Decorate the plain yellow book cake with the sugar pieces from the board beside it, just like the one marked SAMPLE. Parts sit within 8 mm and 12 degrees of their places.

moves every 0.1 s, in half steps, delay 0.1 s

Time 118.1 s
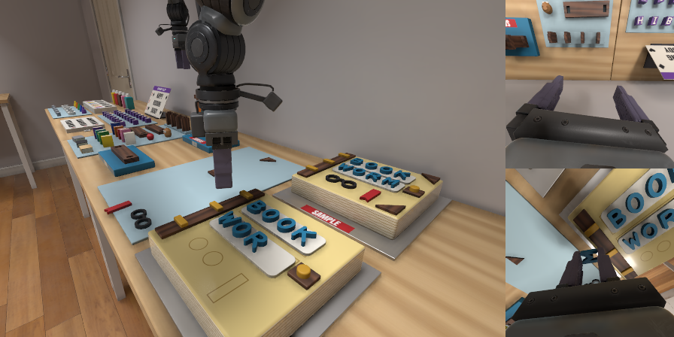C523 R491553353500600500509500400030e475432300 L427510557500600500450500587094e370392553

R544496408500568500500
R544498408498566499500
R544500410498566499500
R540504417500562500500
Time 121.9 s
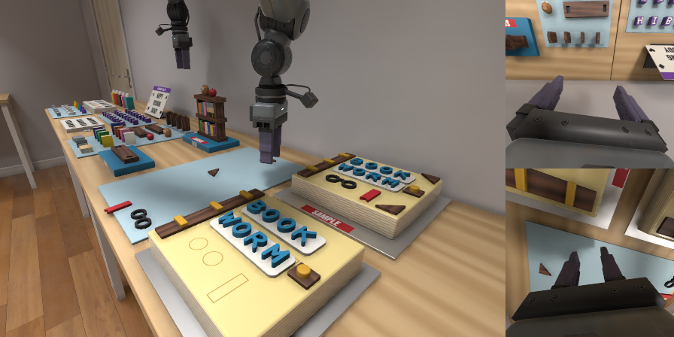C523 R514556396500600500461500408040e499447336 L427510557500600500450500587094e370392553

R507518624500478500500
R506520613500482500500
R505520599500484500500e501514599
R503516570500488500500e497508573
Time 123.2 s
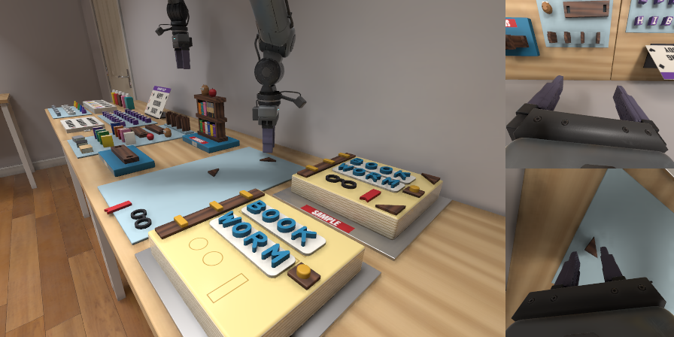C523 R515565434500600500483500402040e501456374 L427510557500600500450500587094e370391553

R500524500502500501482
R502510501
R501504498500500500500
hold
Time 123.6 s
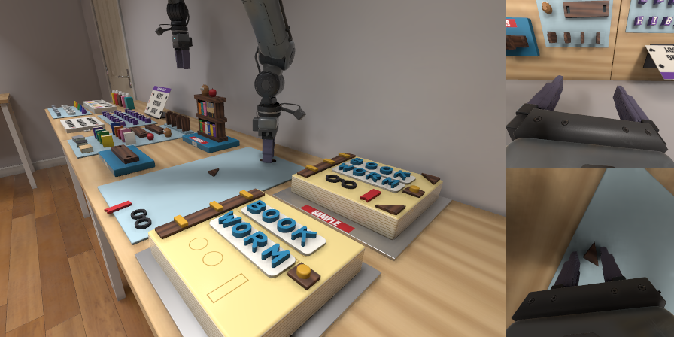C523 R515572434500600500483500402040e499460375 L427510557500600500450500587094e370391553

hold
hold
R500498500
R500486500500500500496
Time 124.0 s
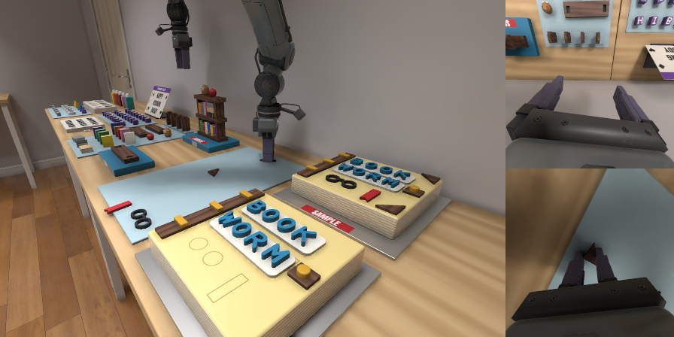C523 R515572434500600500483500401025e499460375 L427510557500600500450500587094e370391553

R501474498
R503464484500506500500
R508458464500514500500
R516456428500528500500
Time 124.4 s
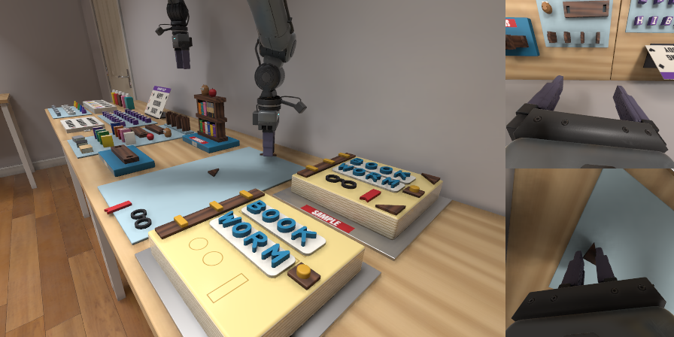C523 R516564430500600500478500403025e502456369 L427510557500600500450500587094e370391553

R518458398499540502500
R521464382499544502500
R522472380500544500500e488470393
R522478380500546500500e482470401
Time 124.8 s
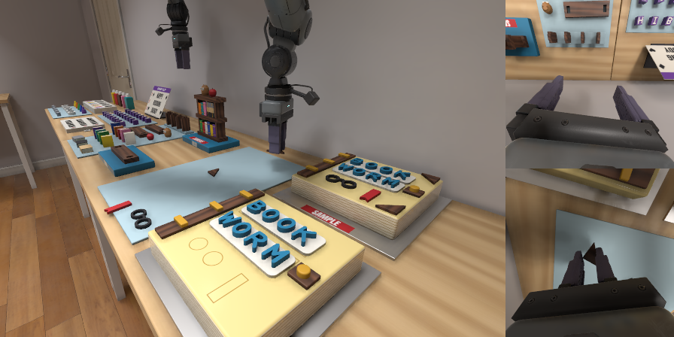C523 R520557409500600500452500412025e502451351 L427510557500600500450500587094e370391553

R523480378500546500500e474472404
R522484380499546502500e469472413
R521486378499546502500
R523488378500546500500
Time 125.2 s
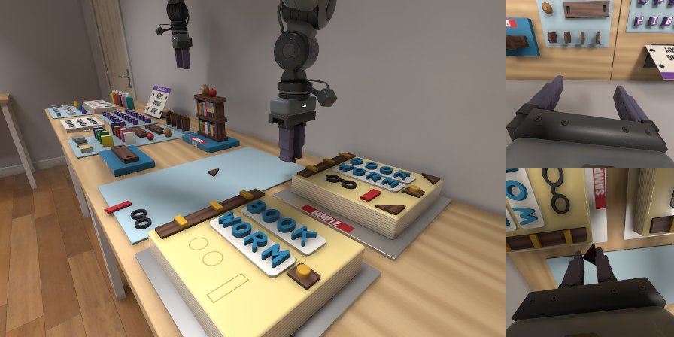C523 R525553382500600500424500435025e496445330 L427510557500600500450500587094e370392553

R523490378500546500500
R523492378500548500500
R524496377498548499500
R524500377498546499500
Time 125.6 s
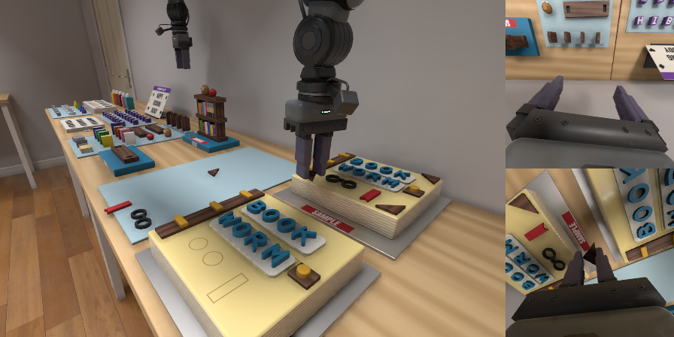C523 R531551351500600500404500471025e486439312 L427510557500600500450500587094e370392553

R522502380500546500500
R520510390500542500500
R518516407500536500500
R512516435501524498500
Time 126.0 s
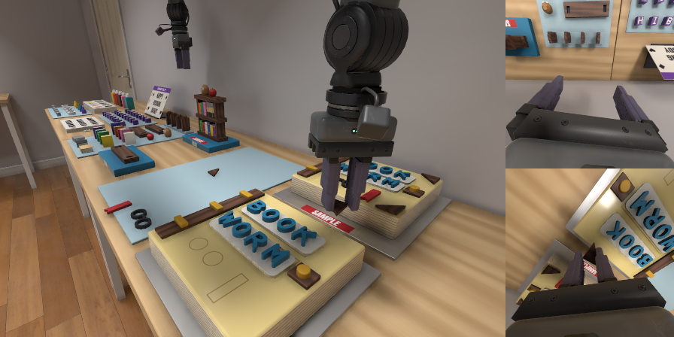C523 R535552329499600500400499499025e482437307 L427510557500600500450500587094e370392553

R507514461498514499500
R503510484498506499500
R501504498500502500500
R500500500
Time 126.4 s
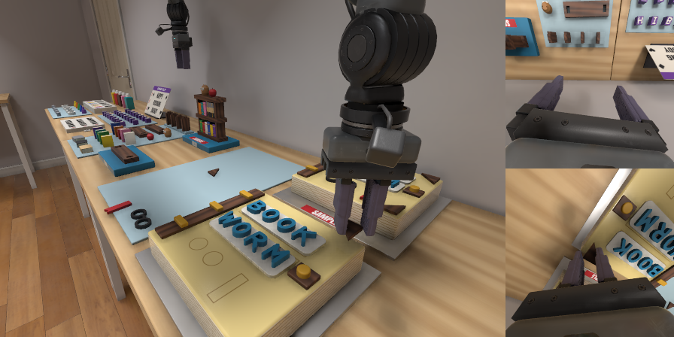C523 R537555322500600500400500509025e481438307 L427510557500600500450500587094e370391553

hold
hold
hold
R500518500
R498532499
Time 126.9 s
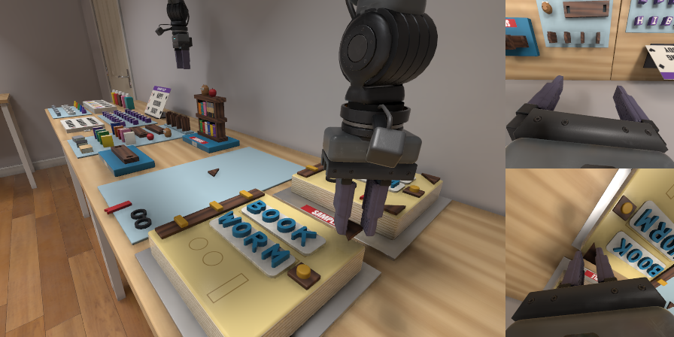C523 R537556322500600500400500509025e482439308 L427510557500600500450500587094e370391553

R497530501
R500518500500500500510
R500508500
hold
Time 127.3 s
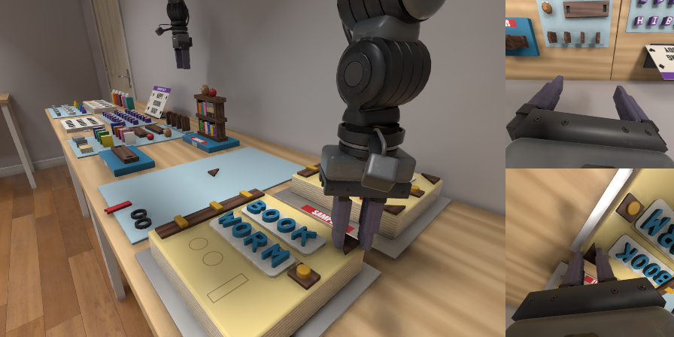C523 R537561322499600500400499509025e483441309 L427510557500600500450500587094e370391553

hold
R500498500
R500488500
R500474500
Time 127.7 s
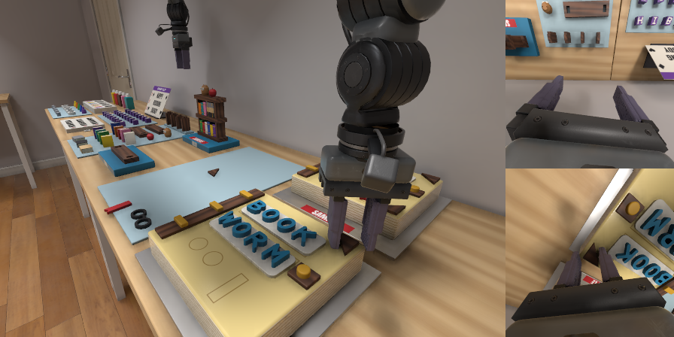C523 R537560322499600500400499509035e483441309 L427510557500600500450500587094e370391553

R493466510
R484464526500502500504
R466468550
R450476571
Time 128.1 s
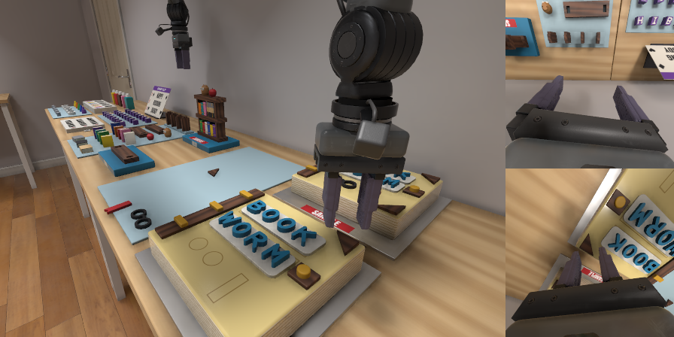C523 R534553326500600500401500510035e481437306 L427510557500600500450500587094e370391553

R441488585
R442496588500502500500e504494502
R442502588
R442506588502502501500
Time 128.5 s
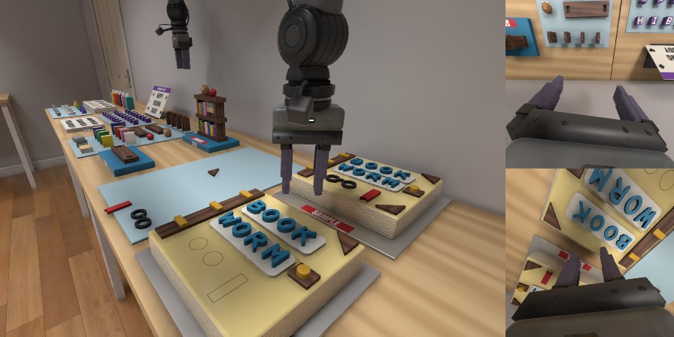C523 R521550345500600500401500511039e479435304 L427510557500600500450500587094e370392553

R438512586
R441512585500502500500
R443512586500502500500
R441514585
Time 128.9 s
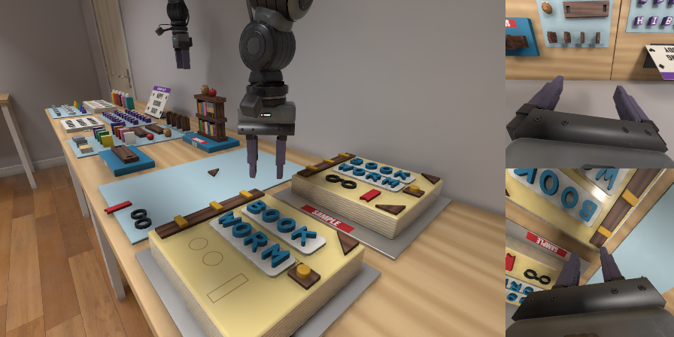C523 R507553366500600500401500513039e484440310 L427510557500600500450500587094e370392553

R441516585
R443516586500502500500e530538554
R441518585e532538561
R443518586500502500500
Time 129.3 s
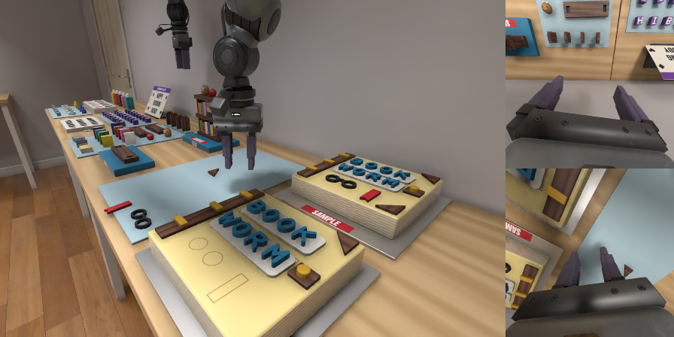C523 R495556382500600500401500514039e488446318 L427510557500600500450500587094e370392553

R443520586
R444520584
R447520577500502500500
R455518565
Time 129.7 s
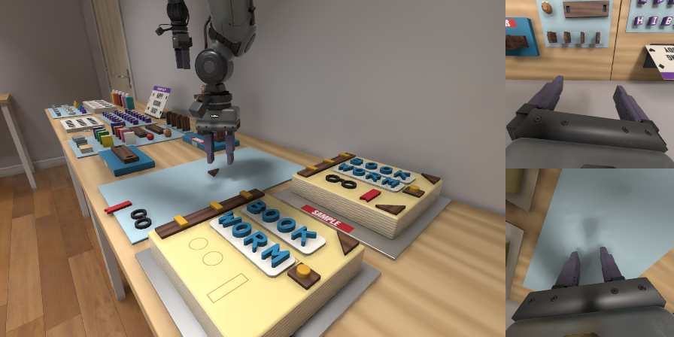C523 R482560401500600500401500514039e493457333 L427510557500600500450500587094e370391553

R468514545
R480510528
R492504512
hold
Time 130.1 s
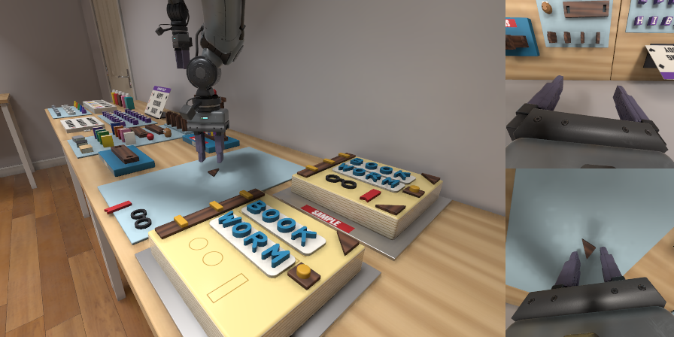C523 R476563410500600500401500515039e494464345 L427510557500600500450500587094e370391553

hold
hold
R502524501e499504506
R502546501e496514509
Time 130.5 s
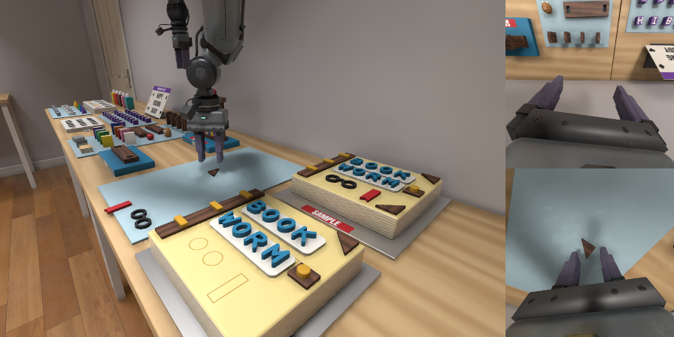C523 R476564410500600500401500515039e494464345 L427510557500600500450500587094e370392553

R499542502e492516507
R498526499500500500483e495510502
R500512500
hold
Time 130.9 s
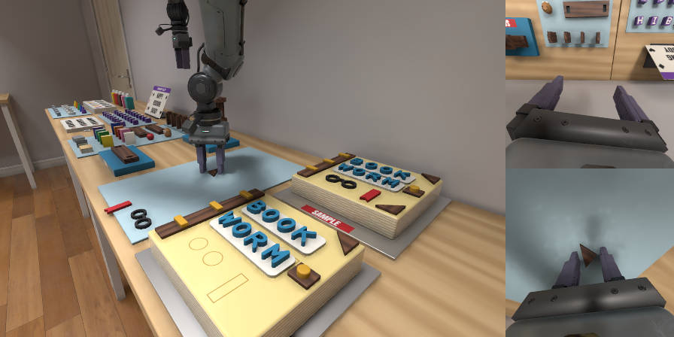C523 R476572410500600500401500515039e493467346 L427510557500600500450500587094e370392553

hold
hold
hold
R500498500
R500488500500500500496
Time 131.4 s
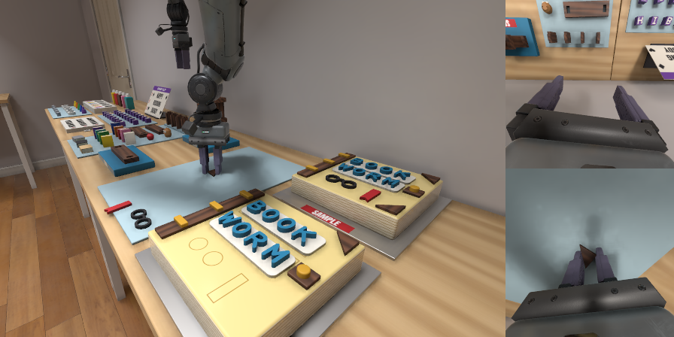C523 R476572410500600500401500515025e493467346 L427510557500600500450500587094e370392553

R501474498
R505464485500494500500
R508460464500486500500
R514460432500474500500
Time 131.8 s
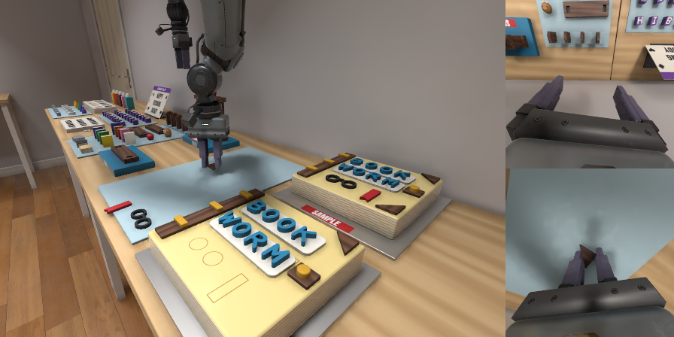C523 R477564406500600500401500510025e494463341 L427510557500600500450500587094e370392553

R520460404500462500500
R520466388499456502500
R519474386499456502500
R521478387500456500500
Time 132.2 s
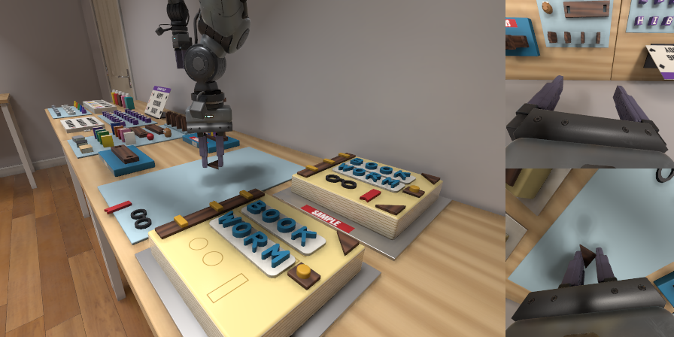C523 R481558387500600500401500483025e491453325 L427510557500600500450500587094e370392553

R524480386500454500500
R524484386500454500500
R522486385500454500500
R522488385500454500500
